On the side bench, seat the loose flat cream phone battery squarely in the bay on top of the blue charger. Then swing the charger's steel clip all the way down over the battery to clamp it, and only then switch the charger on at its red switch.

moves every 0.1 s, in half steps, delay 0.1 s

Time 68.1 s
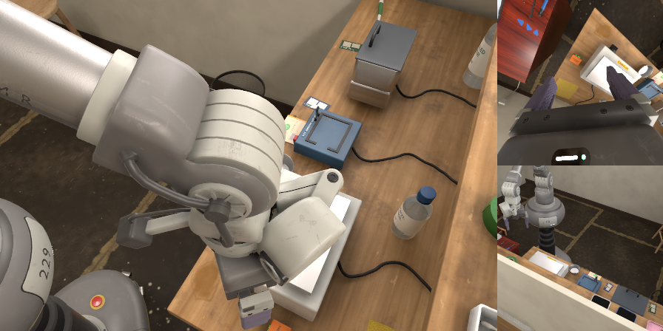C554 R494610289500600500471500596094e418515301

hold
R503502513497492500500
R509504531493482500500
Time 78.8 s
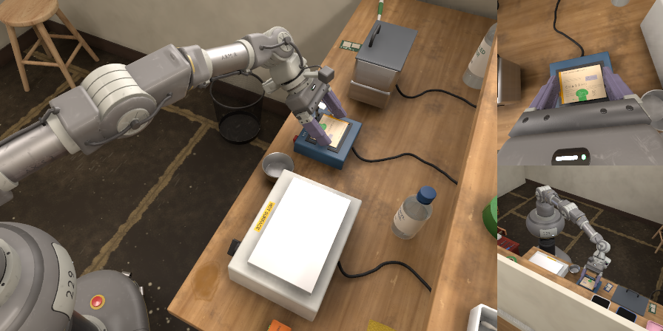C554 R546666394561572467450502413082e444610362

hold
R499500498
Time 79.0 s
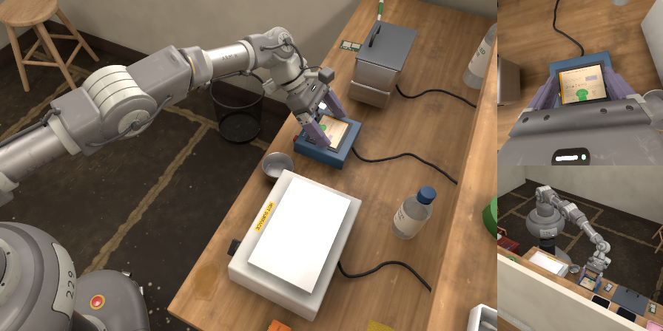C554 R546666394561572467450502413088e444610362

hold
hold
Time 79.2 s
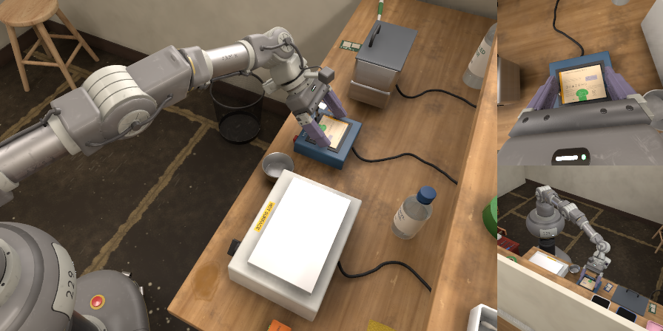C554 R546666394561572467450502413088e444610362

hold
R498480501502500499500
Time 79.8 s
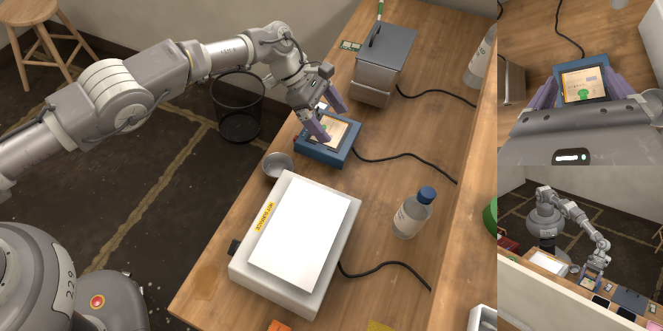C554 R545661394561572468448506415088e444606361

R460448540572558475460
R460460540578564473470e476416488
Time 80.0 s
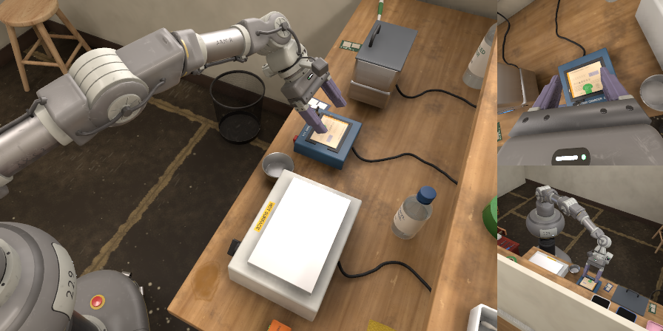C554 R543657397561574471439521424062e442600361

R464474538582566472500
R470494533582568472500
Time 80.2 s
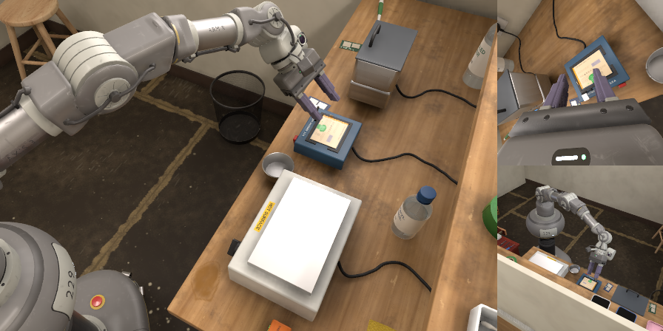C554 R539653400562574476429541442048e440592360

R473506531582566472500
R475516527579564475500
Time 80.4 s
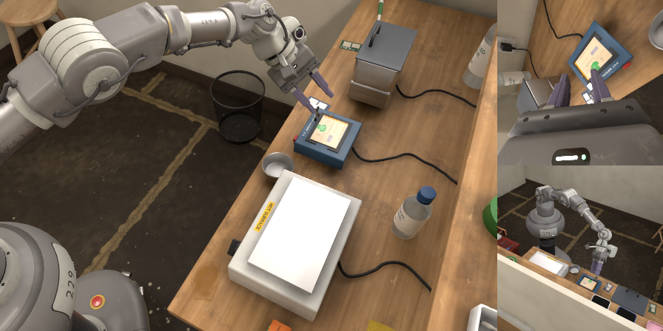C554 R537652403564574481425557468032e438587360

R478520524573558477500
R483518518558548481500
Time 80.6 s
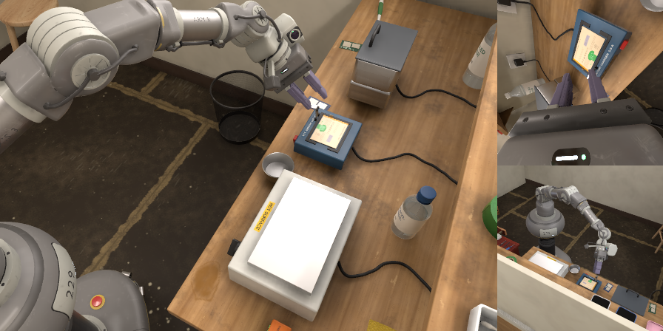C554 R535653406567573486426567496032e436583361

R488514514543536484500
R493508508525522491500
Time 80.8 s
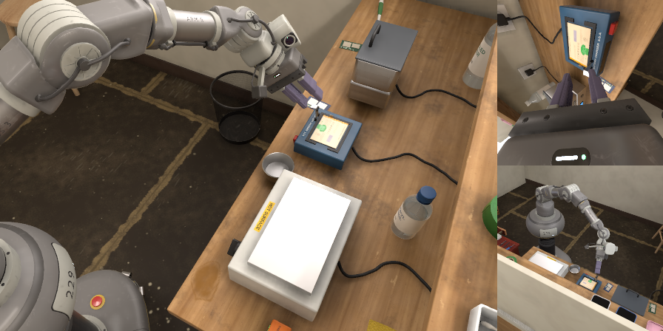C554 R533655407570571489432570520032e433582362

R497502502
hold
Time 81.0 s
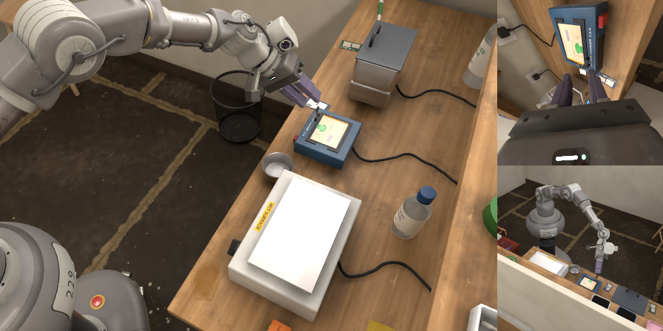C554 R533656408571569490436570533032e432581364

hold
hold
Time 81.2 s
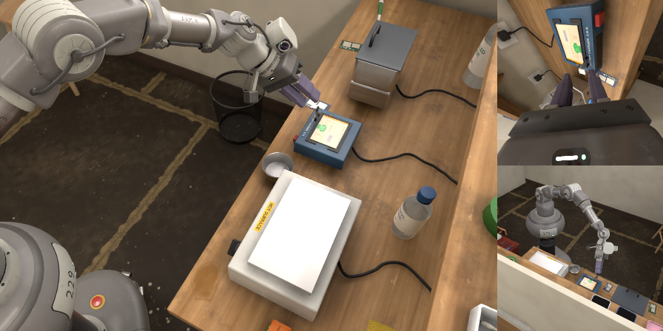C554 R532656408572569491437570535032e431581364

R509510498
R516524498
R523534497
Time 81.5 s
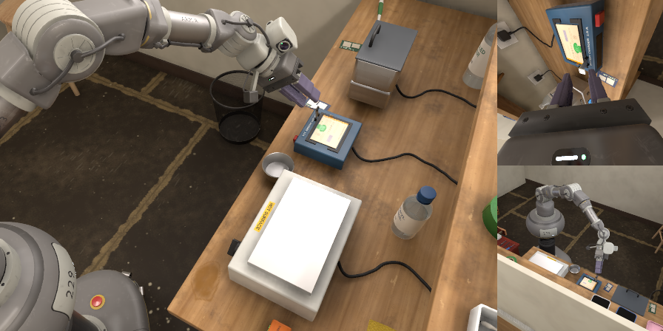C554 R533656408572569491437570535032e431581364

R523534497
R516522498
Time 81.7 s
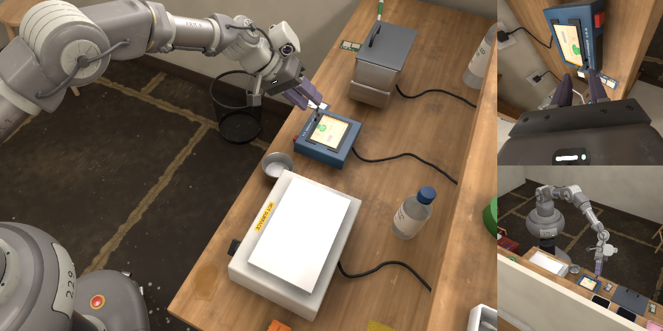C554 R534659408571569490437570535032e433584364

hold
hold
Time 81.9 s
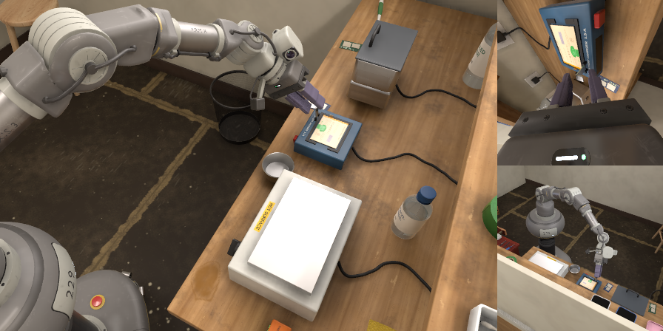C554 R536662408571569490437570534032e434587365

R500500497500500500475
hold
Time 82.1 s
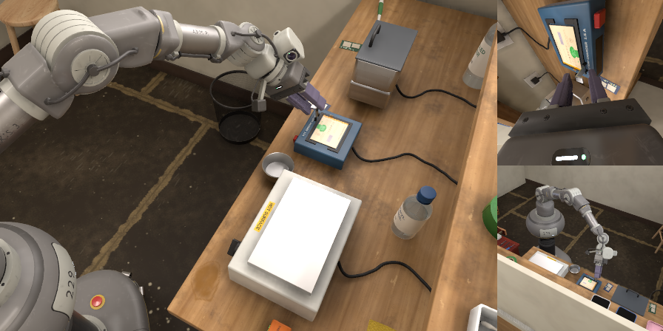C554 R537662408571569490437570535032e435587365

hold
R500498500
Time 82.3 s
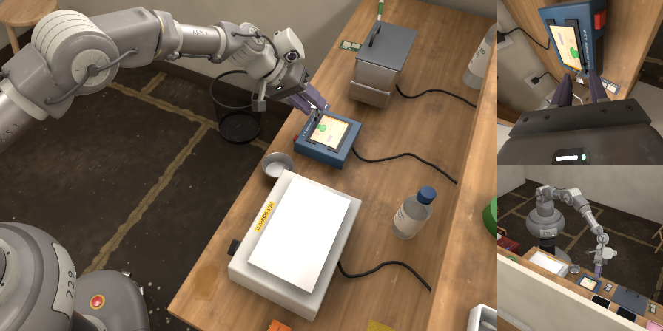C554 R537662408571569490437570534022e435587365

hold
hold
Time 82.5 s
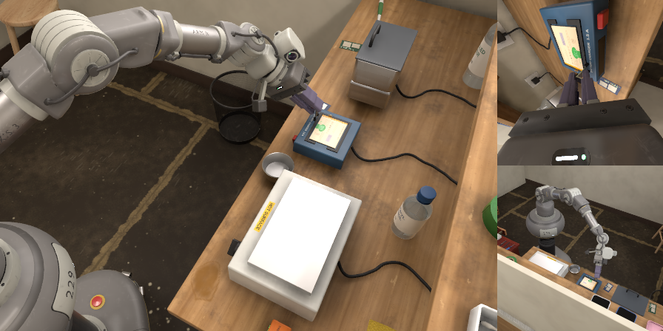C554 R537662408572569490437570534012e435587364

R498502501501500502500
R500504500505500509500
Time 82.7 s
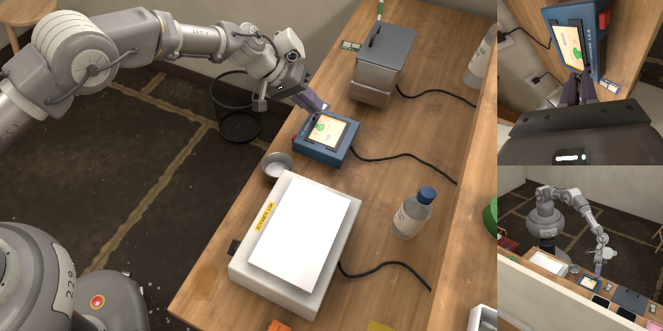C554 R537662408572569490437570534011e435587364

R503508498510500520500
R508510497515500529500
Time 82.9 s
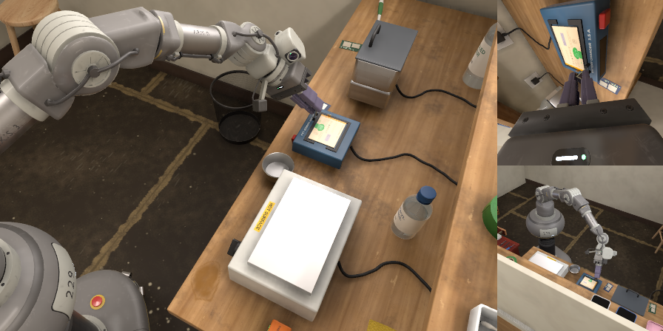C554 R537662408570571491436568535011e435587364

R509512495518500534500
R512514496521500537500
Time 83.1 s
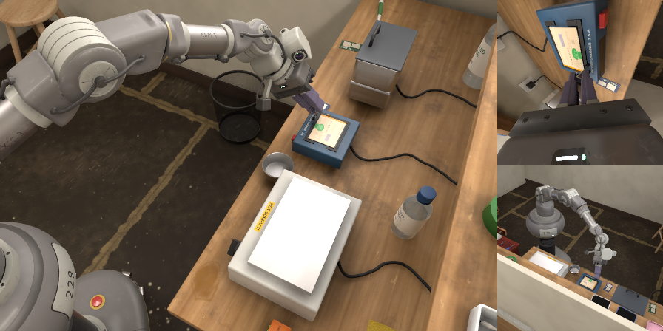C554 R537662407564577494430561538011e438588361

R514514495521500537500
R515514493520500533500
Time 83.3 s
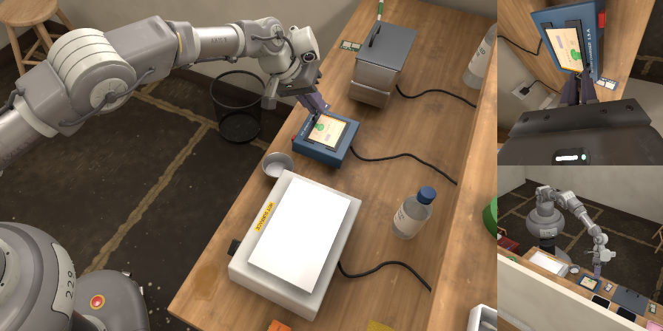C554 R538662407555583499424551541011e442590357

R514512495516500528512
R511512494511500517500
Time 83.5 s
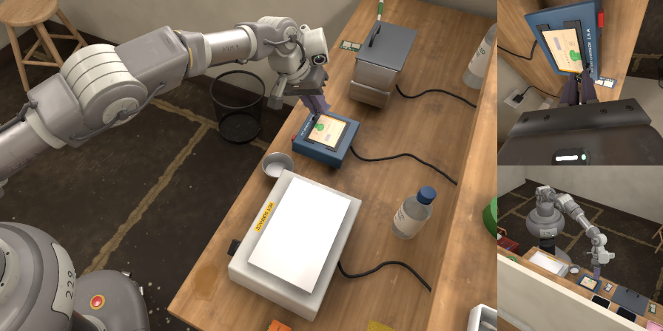C554 R539662407547588503420541544011e445594354

hold
R506508498
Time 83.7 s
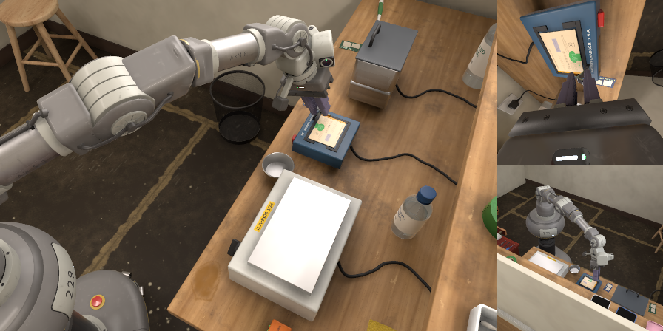C554 R539664406541591506418535545023e447599353

R500498500
R494486499
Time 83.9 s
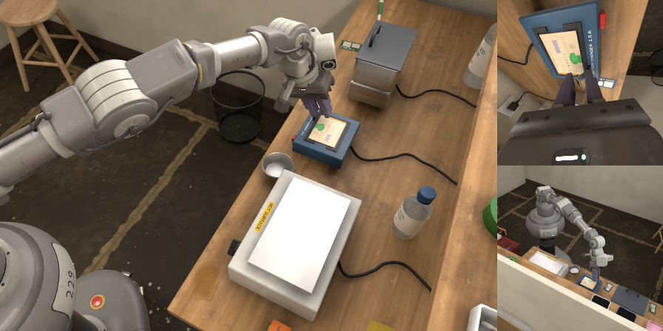C554 R540664406541591506418534545023e448600352

R489472499
R483460498
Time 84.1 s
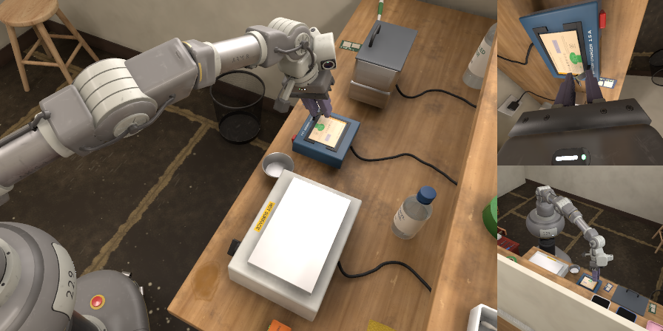C554 R539663406541591506418534545023e448599352

R483460498
R488472497
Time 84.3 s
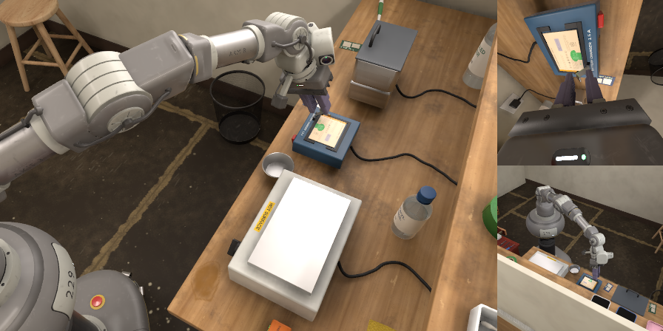C554 R538660406542591507418535545023e447596351

R493484498
R497494500
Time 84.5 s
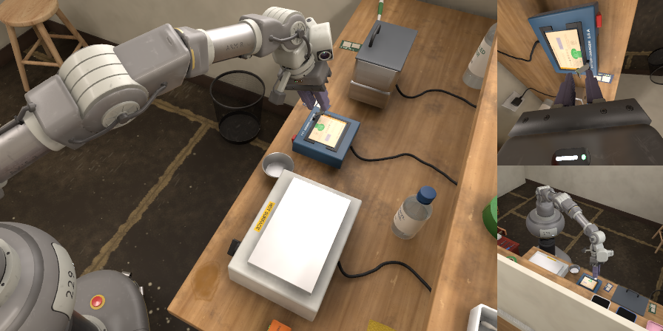C554 R537657406542591507418535545023e446592351

R498498501501500502477
hold
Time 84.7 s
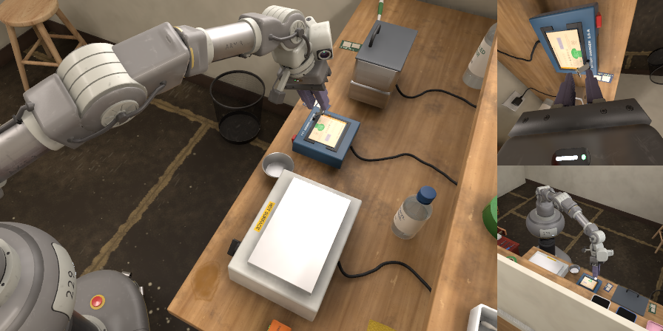C554 R537657406542591507418535545023e446591350

hold
hold
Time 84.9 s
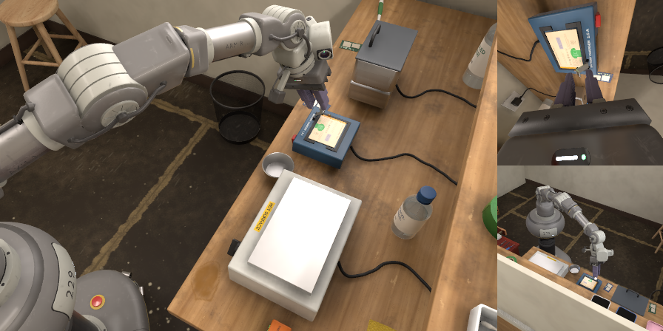C554 R537657406541591507418534545021e446592350

hold
hold
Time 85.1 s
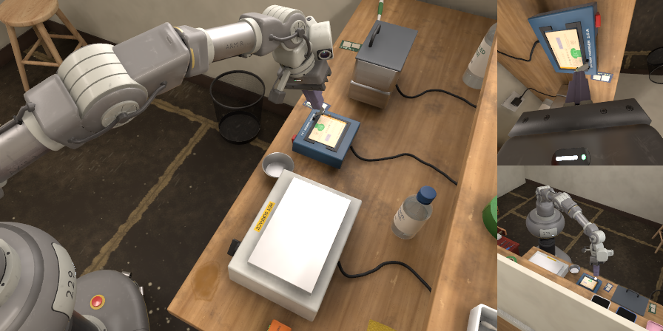C554 R537657406541591507417534545000e446592350

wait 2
R503510498
R508520497500498500500
R515526491
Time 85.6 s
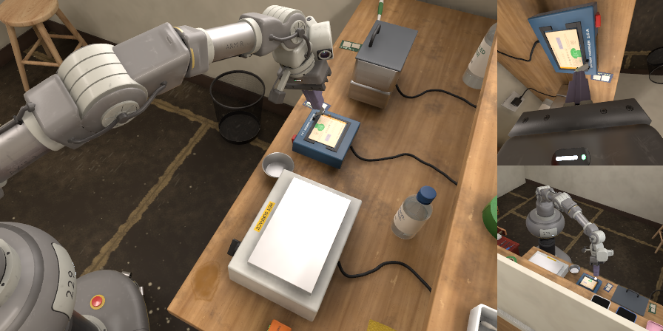C554 R537657406541591507417534545000e446592350

R523524487
R521524489
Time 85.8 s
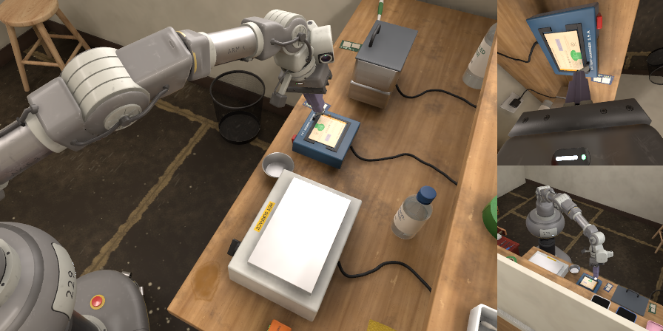C554 R538660405541591507417534545000e447594350

R518528491
R511526494
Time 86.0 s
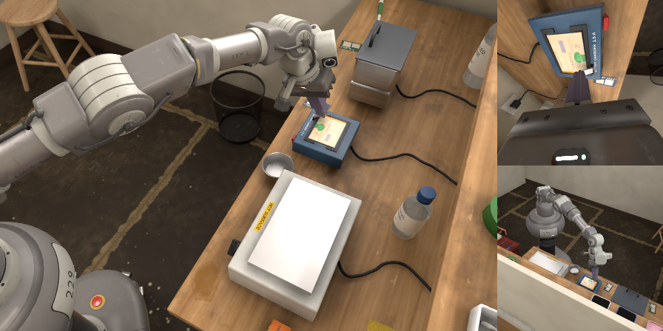C554 R540661404541591507417534544000e448597350

R508524497
R506516498
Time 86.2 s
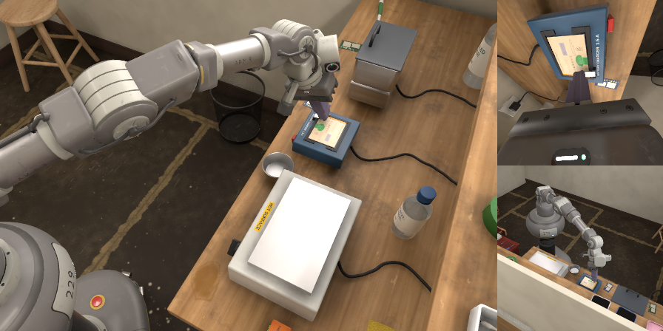C554 R541664403541591507417534544000e449599350

R503514498
hold
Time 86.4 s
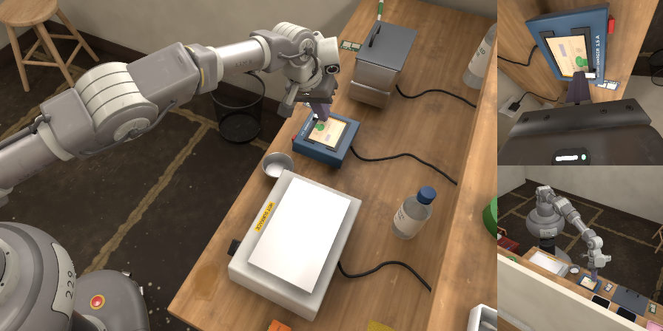C554 R541664403541591508417534545000e449600351

hold
hold
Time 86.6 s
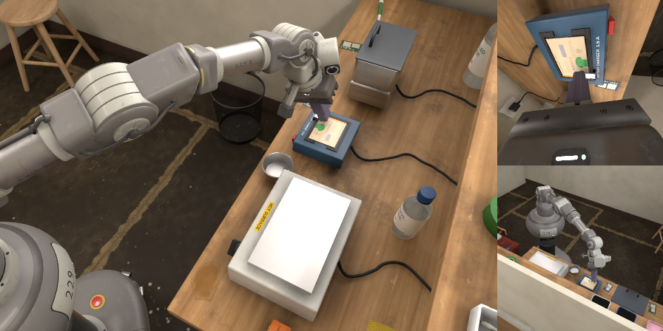C554 R541664403542591508417534545000e449599350

R498492501
R492478499497500500528
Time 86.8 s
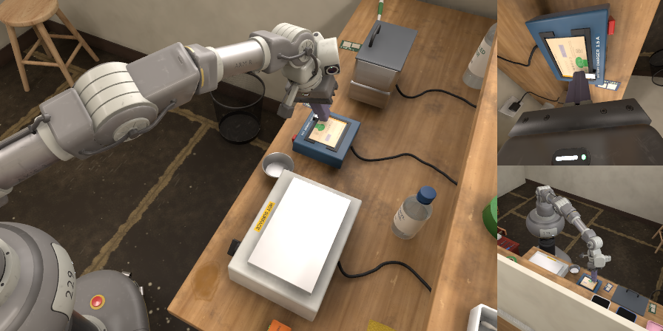C554 R541664403542591508417534545000e449599350

R471474489488504501500
R448478475478508501500
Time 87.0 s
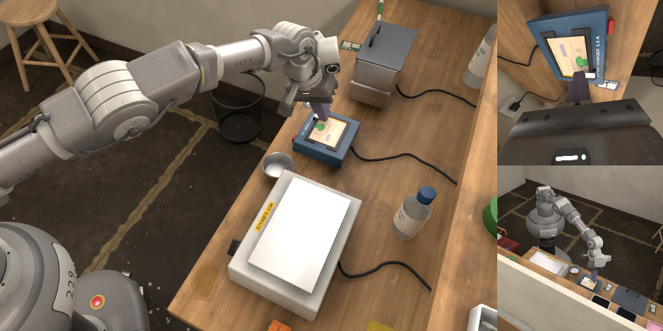C554 R541663403541591507417534544000e449599350

R427498460470512503500
R418510452465516504500
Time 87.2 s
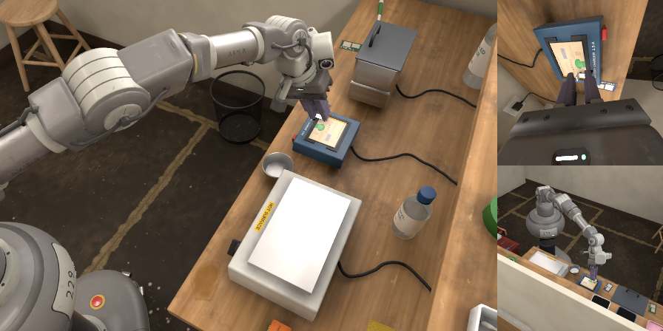C554 R536661401541591500418537544028e447593351

R423514453467514503500
R437512460474512502500
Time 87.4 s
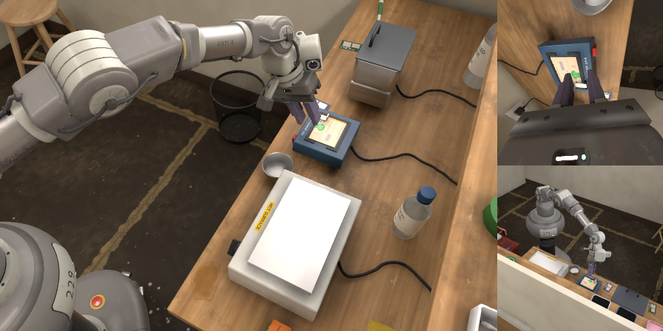C554 R530663397540591490420540544028e444587352

R459508473483508501500
R479504486491504502500
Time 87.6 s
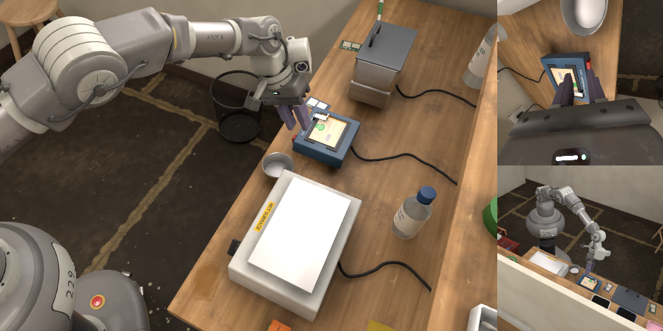C554 R525664394539590482421543543028e441583353

hold
hold
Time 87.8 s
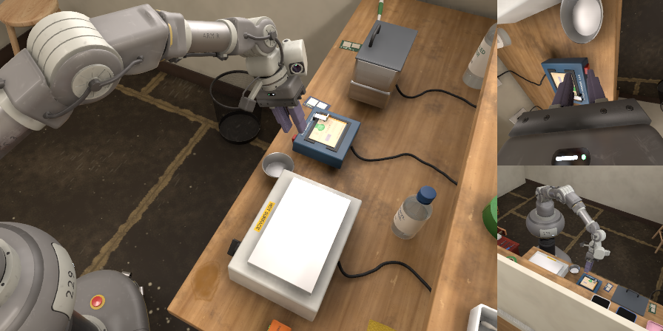C554 R523664393539590480421544543028e440582354

hold
R502514499
